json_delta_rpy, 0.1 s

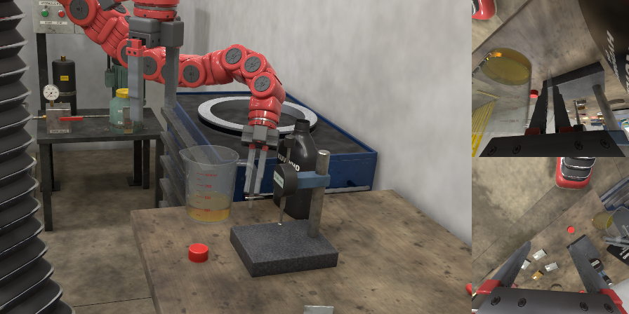R 668 -251 334, 0 0 -100, 0 100 0, 80. L 715 58 87, 17 -58 -80, 94 33 -3, 10. Camera 1133 -922 573, -40 84 -36, 89 45 7

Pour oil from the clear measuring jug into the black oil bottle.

{"left": {"position": {"x": -0.2, "y": -0.3, "z": 13.9}, "grip": 0.01}}
